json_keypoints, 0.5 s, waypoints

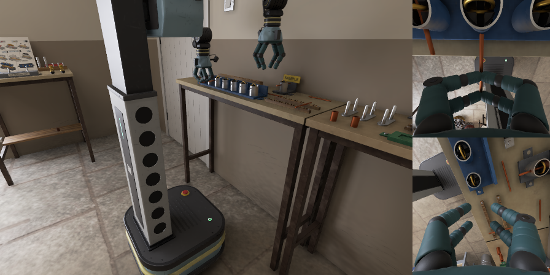R 384 -174 961, 0 1 -100, 94 -33 -1, 32, tips 19 -24 131, 19 24 131, -19 24 131, -19 -24 131. L 291 141 851, 0 0 -100, -1 -100 0, 0, tips 19 6 109, 19 -6 109, -19 -6 109, -19 6 109. Base. Camera -314 -755 1063, 51 74 -43, 82 -57 -1
{"right": {"points": [384.5, -174.5, 1081.0, 359.5, -165.0, 961.2, 408.6, -182.1, 960.8], "thumb": [19.0, -24.1, 130.6], "index": [18.6, 24.1, 131.0], "middle": [-18.6, 24.3, 130.5], "ring": [-18.6, -24.2, 131.0]}, "left": {"points": [290.9, 140.9, 971.5, 290.7, 131.2, 851.4, 290.8, 151.2, 851.5], "thumb": [18.6, 5.9, 109.1], "index": [18.6, -6.2, 109.1], "middle": [-18.6, -6.1, 109.3], "ring": [-18.6, 5.9, 109.0]}, "base": [0.0, 0.0, 0.000]}

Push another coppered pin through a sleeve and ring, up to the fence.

{"right": {"points": [383.9, -174.4, 1081.2, 358.9, -165.0, 961.4, 408.1, -182.1, 961.1], "thumb": [19.0, -23.6, 130.5], "index": [18.6, 23.4, 130.9], "middle": [-18.6, 24.4, 130.5], "ring": [-18.6, -24.3, 131.0]}, "left": {"points": [294.6, 141.0, 971.6, 294.5, 131.4, 851.6, 294.6, 151.4, 851.6], "thumb": [18.6, -3.2, 102.0], "index": [18.6, 6.7, 98.9], "middle": [-18.6, 6.9, 97.3], "ring": [-18.6, -5.6, 99.5]}, "base": [0.0, -0.2, 0.000]}
